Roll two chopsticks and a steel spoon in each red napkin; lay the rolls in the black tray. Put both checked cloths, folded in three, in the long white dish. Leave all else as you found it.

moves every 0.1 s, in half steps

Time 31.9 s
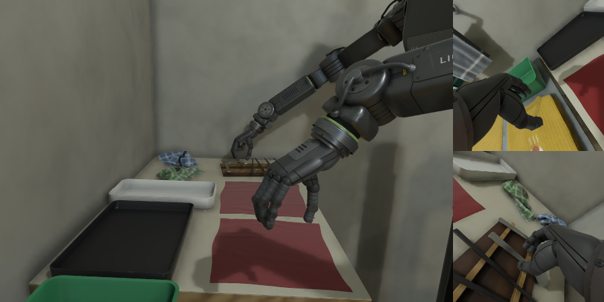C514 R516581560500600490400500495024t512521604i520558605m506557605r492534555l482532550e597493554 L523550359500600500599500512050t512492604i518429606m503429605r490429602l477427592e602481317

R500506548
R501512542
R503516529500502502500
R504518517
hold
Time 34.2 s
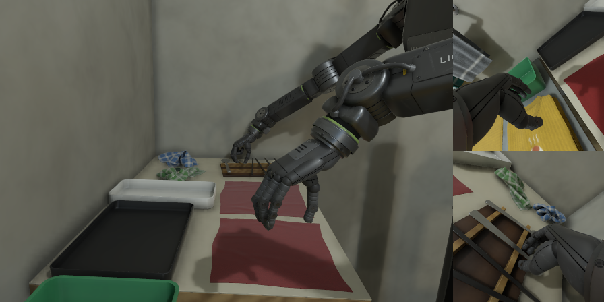C514 R516588569500599490400500496018t513524604i520554605m506554606r492534556l482533550e589502542 L523550359500600500599500512050t512492604i518429606m503429605r490429602l477427592e602481317

Rt501507499i499496499m500496499r500500498l501500498
Rt501511497i499494498m499495498
Rt501511497m499494498r500500497
Rt500508498i500496499l500500498
Rm500497499r500500498
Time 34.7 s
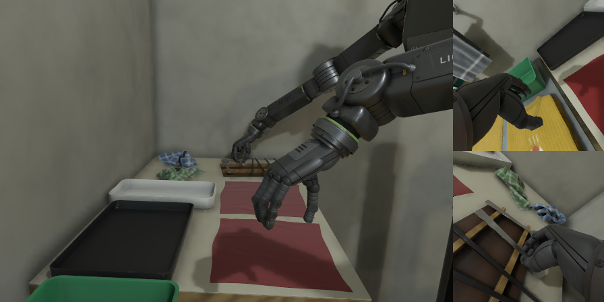C514 R516588568500599490400500496005t513532603i520550604m505549604r492534553l482533548e589502542 L523550359500600500599500512050t512492604i518429606m503429605r490429602l477427592e602481317

Ri500496499r500500498l500500498
Rt500506498m500497499r500500498l501500498
R502498498i499495499r500500498
Rr500500498l500500498
Rm500496499r500500498
Rt501507498r500500498l500500498
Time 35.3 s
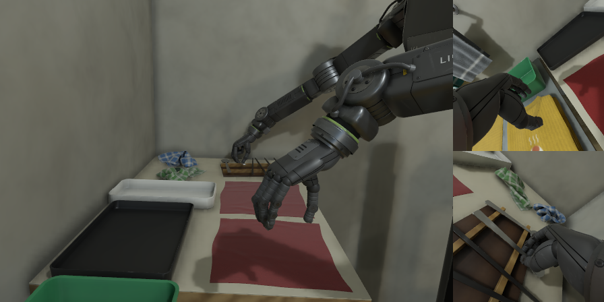C514 R516587568500599490400500496004t513532603i519549605m505549604r492533549l482533545e589502542 L523550359500600500599500512050t512492604i518429606m503429605r490429602l477427592e602481317

Rr500501498l500501498
Rl500501499
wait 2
R504494499t501508498i499495499r499501499l500501499
R502490500
R502486500
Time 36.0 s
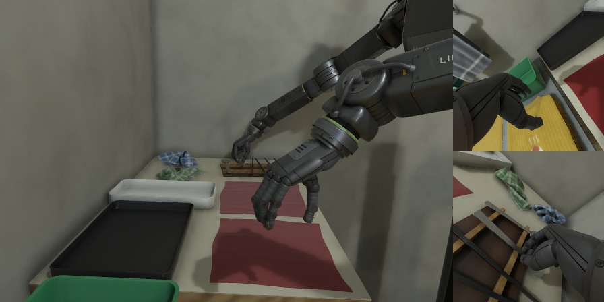C514 R516587568500599490400500496003t513533603i519548605m505548604r491535547l482535543e590501543 L523550359500600500599500512050t512492604i518429606m503429605r490429602l477427592e602481317

R502484500i499494498m500496499r500501500
R504482500t500503499i500497499
R504482500t500503499i500497499m500497500l500500501
Rt500504498i500497499m500498499
Rt499498502i501498501m500498501r500498508l501498507
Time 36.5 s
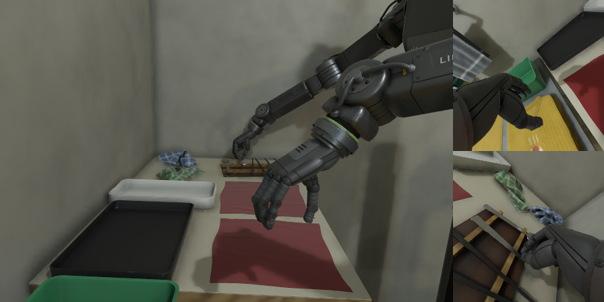C514 R516584569500599490400500496000t513537602i519545604m505544603r492536547l481535543e593499547 L523550359500600500599500512050t512492604i518429606m503429605r490429602l477427592e602481317

hold
Ri500497501m500498502
Rt500502501i500497500r500500502l500499502
Rt500500501i500499500m500501501r500500501l500500501
Rt500495500i501508501m500507500
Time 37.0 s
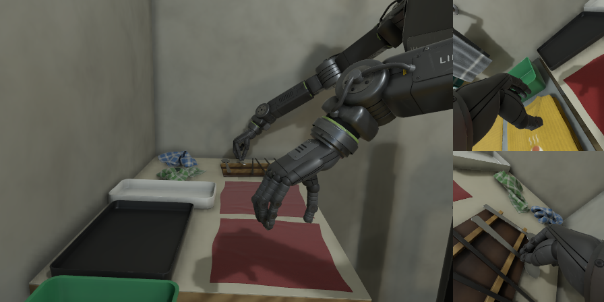C514 R516584569500599490400500496000t513535605i520543606m505543606r492534555l482533550e593499547 L523550359500600500599500512050t512492604i518429606m503429605r490429602l477427592e602481317

Rt500489500i500509500m500512500
Rt500489499i500512499m500511499
Ri500510499
Ri500506499
hold
